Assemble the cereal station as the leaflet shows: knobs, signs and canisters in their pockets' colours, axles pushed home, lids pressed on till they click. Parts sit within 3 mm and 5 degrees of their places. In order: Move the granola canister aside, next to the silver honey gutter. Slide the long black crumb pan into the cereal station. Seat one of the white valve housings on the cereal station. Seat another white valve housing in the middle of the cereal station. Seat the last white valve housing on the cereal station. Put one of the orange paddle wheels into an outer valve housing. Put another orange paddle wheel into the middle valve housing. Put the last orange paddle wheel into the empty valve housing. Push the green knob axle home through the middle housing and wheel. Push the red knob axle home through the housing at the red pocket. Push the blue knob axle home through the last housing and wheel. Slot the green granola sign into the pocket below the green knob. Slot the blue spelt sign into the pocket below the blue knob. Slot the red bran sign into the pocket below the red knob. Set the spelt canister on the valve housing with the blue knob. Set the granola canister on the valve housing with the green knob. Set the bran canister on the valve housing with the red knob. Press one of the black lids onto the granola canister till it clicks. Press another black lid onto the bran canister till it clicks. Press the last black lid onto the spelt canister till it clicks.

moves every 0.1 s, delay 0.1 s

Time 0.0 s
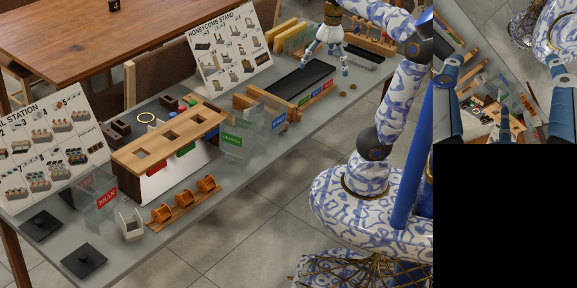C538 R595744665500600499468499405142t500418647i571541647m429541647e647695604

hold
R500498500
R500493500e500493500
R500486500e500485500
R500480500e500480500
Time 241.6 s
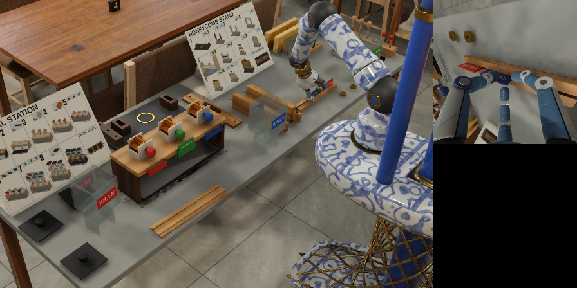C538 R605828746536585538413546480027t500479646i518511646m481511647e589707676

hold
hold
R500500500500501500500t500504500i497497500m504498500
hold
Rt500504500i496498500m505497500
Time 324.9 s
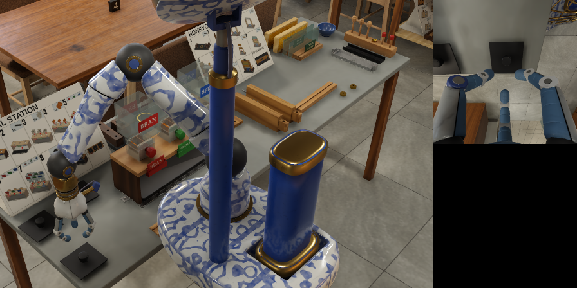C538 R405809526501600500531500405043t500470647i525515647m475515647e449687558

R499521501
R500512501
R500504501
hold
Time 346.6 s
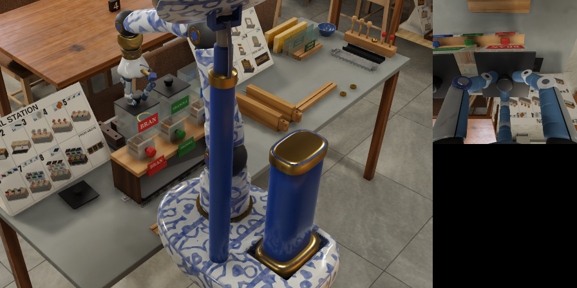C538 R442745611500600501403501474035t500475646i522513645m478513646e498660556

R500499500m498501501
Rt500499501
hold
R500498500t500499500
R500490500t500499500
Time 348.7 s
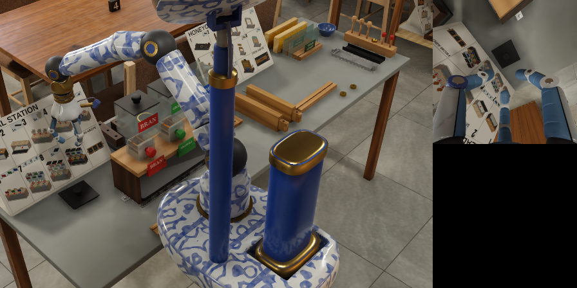C538 R389784599501600500484500401044t500470647i525514646m474515647e461691584

R495561497500473501500
R498554498501480501500
R499544499501487501500
R501532500500493501500
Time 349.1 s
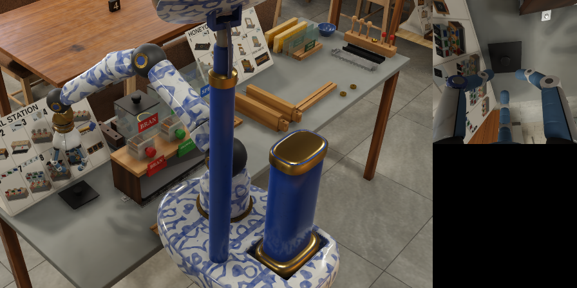C538 R387808598500600500519500402044t500470647i525514646m474515647e455703589

R501523500
R501513501
hold
hold
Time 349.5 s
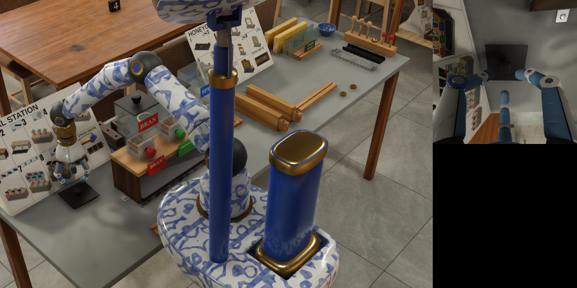C538 R387816598500600500523500403044t500470647i525514646m474515647e454706590

hold
R501510499500501500500
R502520499
R502526499500501500500
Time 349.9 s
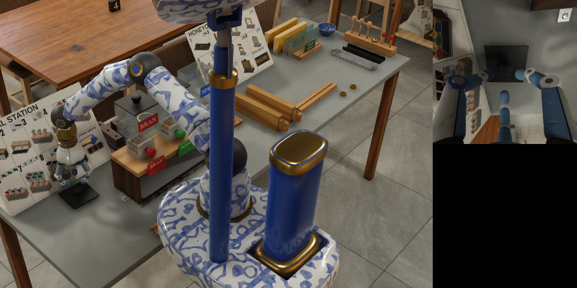C538 R388820598500600500522500402044t500470647i525514646m474515647e453709590

R502527499
R501524500
R500518500
R500510500
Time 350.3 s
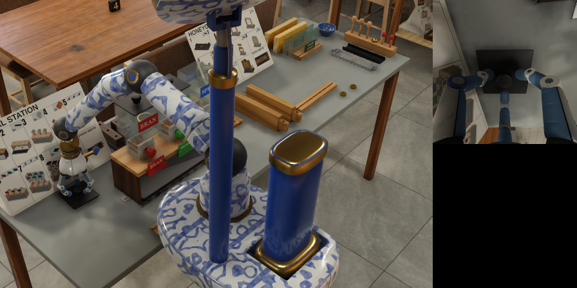C538 R388830597500600500521500402044t500470647i525514646m474515647e450715591

hold
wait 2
R500500500t500503500i498499500m503499500
Rt500508500i493496500m508496500
Rt500507500i495497500m506497500
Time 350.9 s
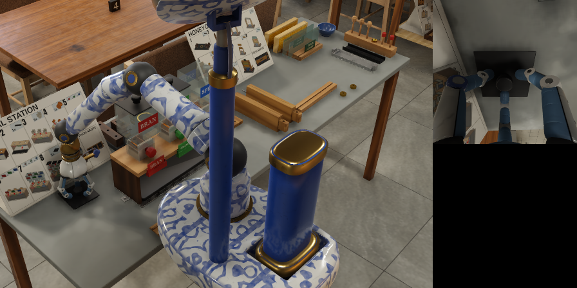C538 R388832597500600500521500402041t500471647i525514646m475514647e450715591

Rt500507498i492495497m509495497
Rt500502500i499500500m502499500
Rt500504500i497498500m504498500
Rt500505498i494497498m506496497
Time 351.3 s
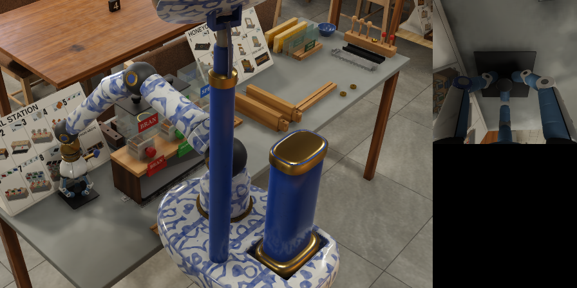C538 R388832597500600500521500402028t500478646i519511646m481511646e450715591

Rt500514493i483490491m517490490
Rt500521488i474485483m526485482
Rt500519490i476486485m523486485
Rt500519490i475486484m524486485
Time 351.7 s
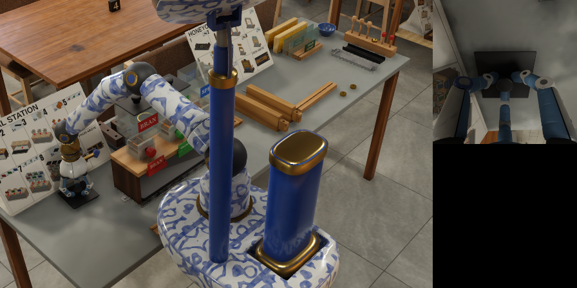C538 R388832597500600500521500402023t500480645i518510645m484510645e450715591

Rt500519490i474485483m524486484
hold
R500498500
R500488500
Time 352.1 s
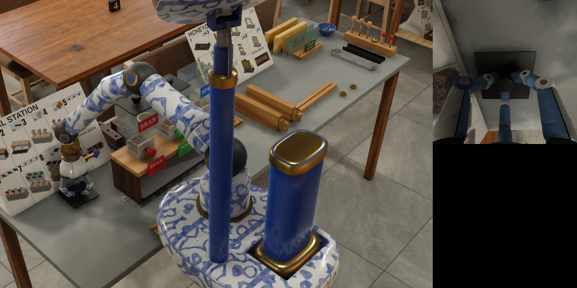C538 R388831597500600500521500402023t500480645i518510645m484509645e450715591

R500476500500501500500
R501462500
R500451500
R501442500
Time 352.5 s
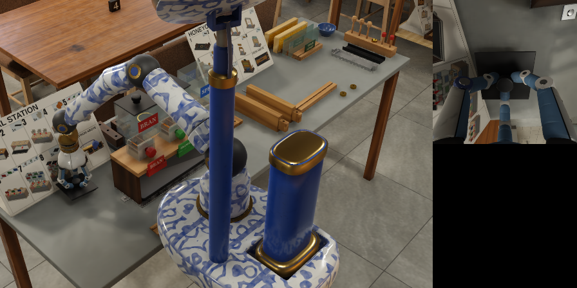C538 R388816597499600500520500402023t500480645i518510645m484509645e454705589

R501437500e518469495
R501434500e518470494
R500434500e516473491
R500434500500500499500e514475489
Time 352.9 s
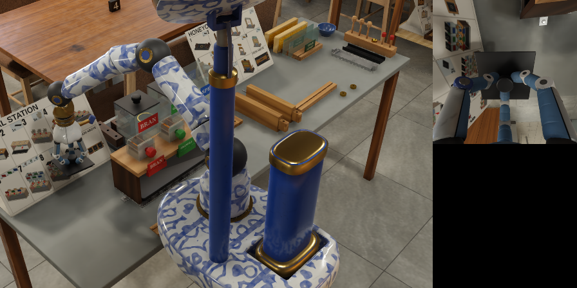C538 R388789597499600500520500402023t500480645i518510645m484509645e462692586

R500435500
R502435501
R504435502499501499500
R509436505500507500500
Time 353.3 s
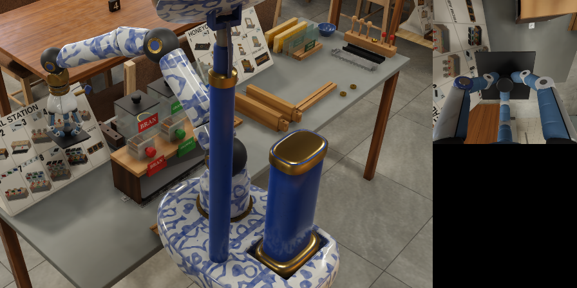C538 R389762598500600500520500402023t500480645i518510645m484509645e468683581

R515439510500514500500
R526444516499519499500
R534452523499523499500t500520490m524487485
R543464529499526498500
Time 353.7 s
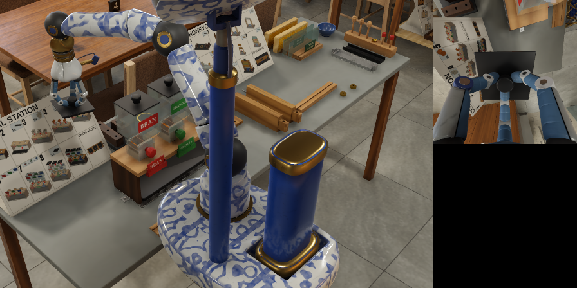C538 R399738604500600500495500400023t500480645i518510645m484509645e476675577

R549475532499528497500
R553484534498529496500
R554489535498530495500
R555492536500531496500
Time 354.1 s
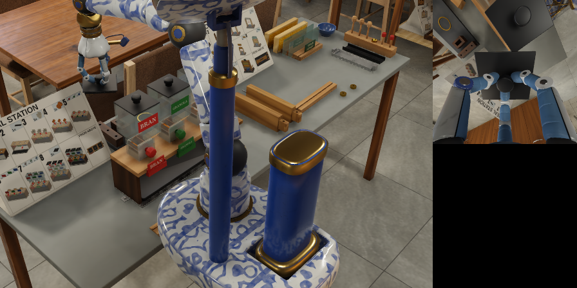C538 R420730619504600497455499411023t500481645i518510645m484510645e486670576

R556493536501531497500
R556494535501530498500
R556495535501529498500
R555496534502527498500
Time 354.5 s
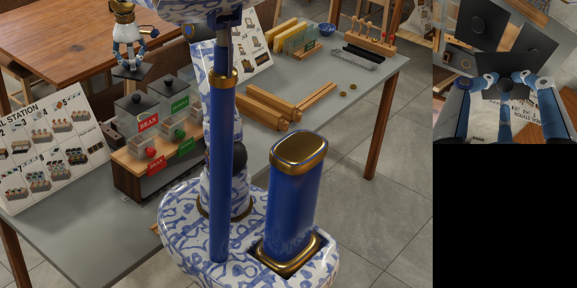C538 R443728634505600496421502439023t500481645i518510645m484510645e494668576

R556498533502525498500i474484482
R557500532501522499500
R557502532501519499500e518504510
R555506529501512499500e518505511
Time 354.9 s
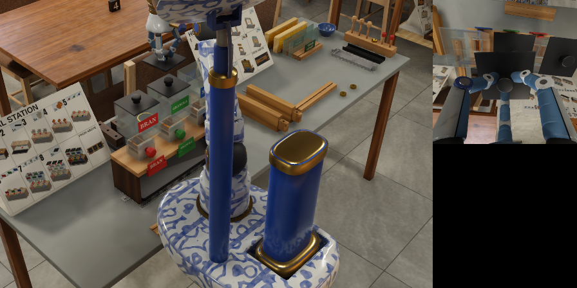C538 R467728649505600496405504469023t500481645i518510645m484510645e501668579

R552509526501505499500e517505510
R544512520
R535515514
R523517508500500499500
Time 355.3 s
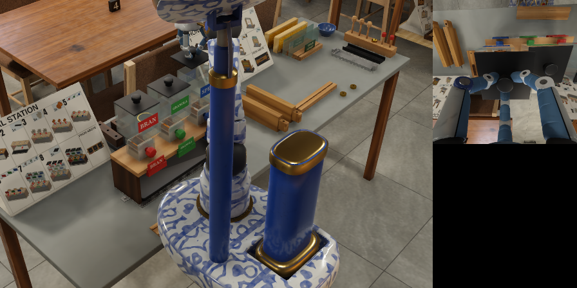C538 R486733658506600496404504473023t500481645i518510645m484510645e508670582

R511516503
R503510501
Rm523487486
R501500500
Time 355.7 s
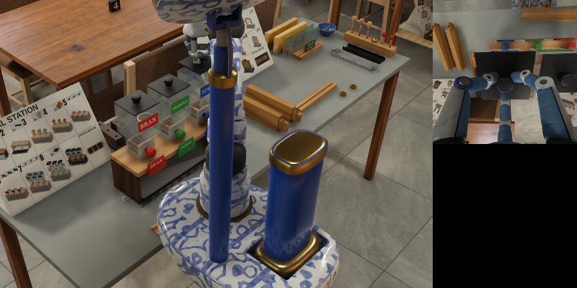C538 R489738659506600496404505473023t500481645i518510645m484510645e509670583

hold
R500500500
R498501501
R497502503499500500500
R497503504
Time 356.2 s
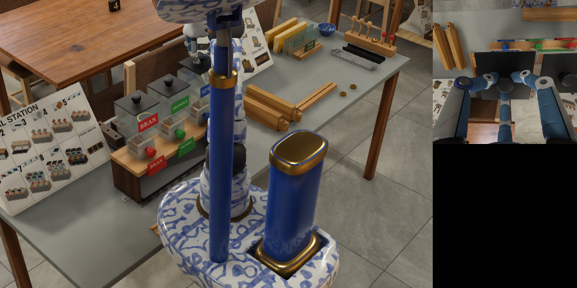C538 R488738659506600496404505473023t500481645i518510645m484510645e509671584

R498504504499500500500
R498503503499500500500
R498503503
R498504503499499500500
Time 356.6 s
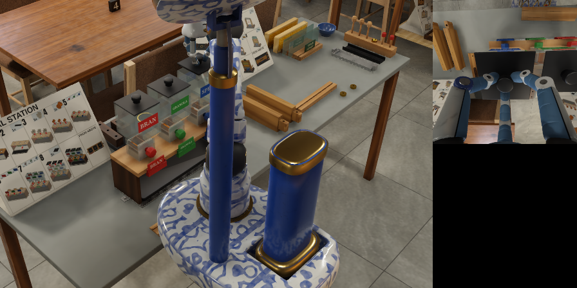C538 R487740661506600494404505473023t500481645i518510645m484510645e508673587

R499505501
R500505500
R500505500
R500505500
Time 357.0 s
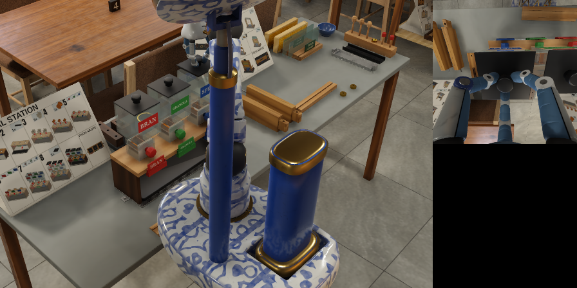C538 R487742661506600494404504472023t500481645i518510645m484510645e508673587

R500505500
R500504500
R500505500
R500505500
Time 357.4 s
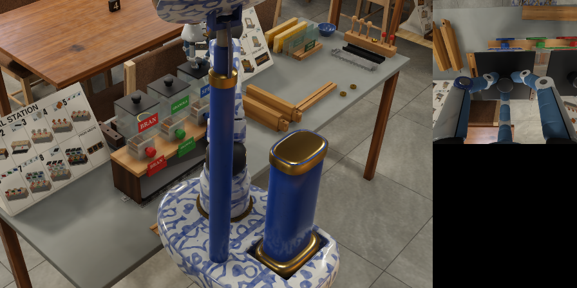C538 R487745661506600494404504472023t500481645i518510645m484510645e508674588

R500505500
R500505500
R500505500
R500505500t501520490i473484481m523488487
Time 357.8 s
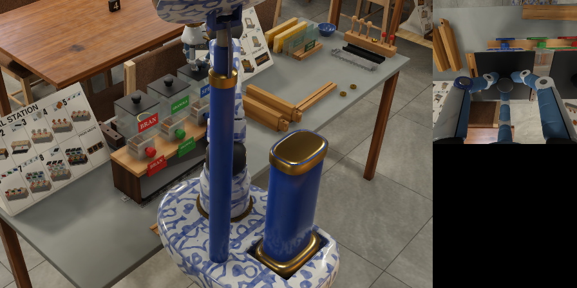C538 R487746661506600494404504472023t500480645i518510645m484510644e508674588

R500506500
R501506500
hold
hold
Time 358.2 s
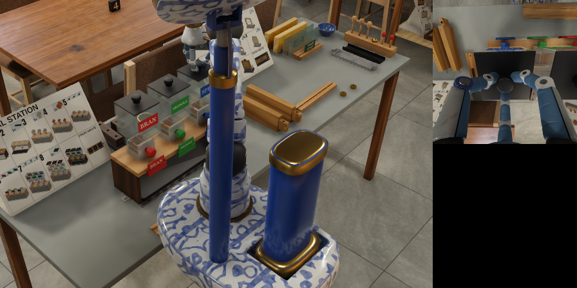C538 R487747661506600495404504472023t500480645i518510645m484509644e508674588

R500503499t501515493i479488487m517491492
R500501499t500505498i492496497m506497498
R500500500t500499500i501500500m500500501
R500498500t500499500i501500500m499501500
R501497499t500499500i501501500m499501500
R501495499t500498499i501501499m499501499
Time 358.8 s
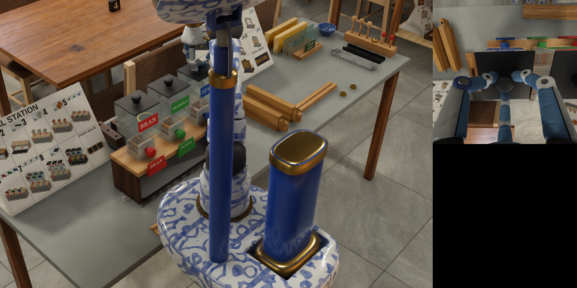C538 R487746661506600494404504472028t500478646i520511646m482511645e508674588

R500493500t500495500i504502500m496502500
R499493500t500494501i505503501m494503501
R500496500t500495501i504503501m493503501
Rm495502501
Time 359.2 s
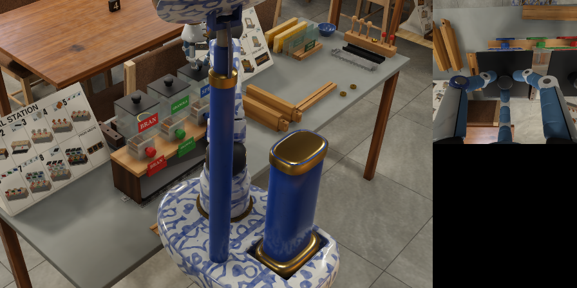C538 R487744661506600494404504472037t500473646i524513646m478513645e508673587

Rt500498500
Rm499501501
R500498500
R500491500
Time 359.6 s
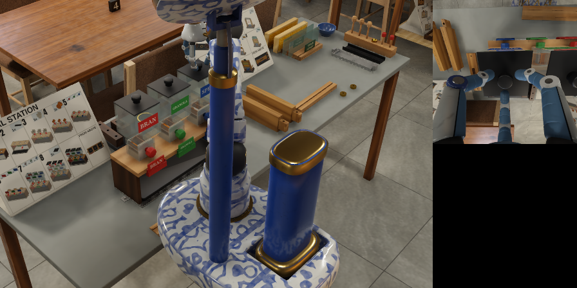C538 R487743661506600494404504472043t500471646i525514646m474515646e508673588

R500484500
R500477499
R500473499
R500471500
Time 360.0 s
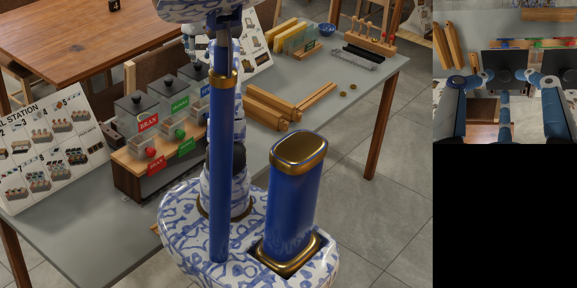C538 R487734661506600494404504472043t500471646i525514646m474515647e507673587

R500472500500501500500
R500476500
R500480500
R500488500
